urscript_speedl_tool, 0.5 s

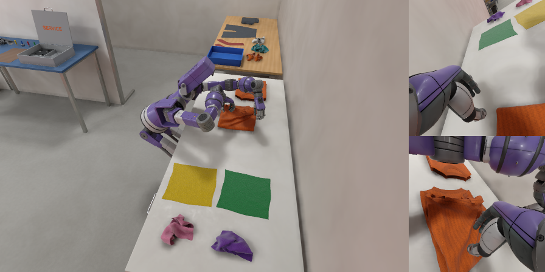R 186 1024 1477, 0 100 0, 91 0 41, 35, tips 15 22 125, 21 72 126, 4 72 126, -12 72 122. L 394 1013 1389, 1 100 0, -23 0 97, 35, tips 15 -22 124, 21 -72 125, 4 -72 125, -13 -72 121. Base. Camera 1956, 1 66 75, 100 -2 0

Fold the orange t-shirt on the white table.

speedl(in_tool([-0.012, -0.025, 0.044, -0.06, 0.01, -0.16]), a=5) # right
rq_move(143) # right
set_thumb([0.000, -0.007, 0.000]) # right
set_index([0.000, 0.007, -0.001]) # right
set_middle([0.000, 0.006, 0.000]) # right
set_ring([0.000, 0.007, 0.000]) # right
speedl(in_tool([0.010, 0.005, 0.048, -0.08, 0.01, -0.03]), a=5) # left
rq_move(145) # left
set_thumb([0.000, 0.005, 0.000]) # left
set_index([0.000, -0.005, 0.000]) # left
set_middle([0.000, -0.005, 0.000]) # left
set_ring([0.000, -0.006, 0.000]) # left
set_base([0.000, 0.000, 0.000])
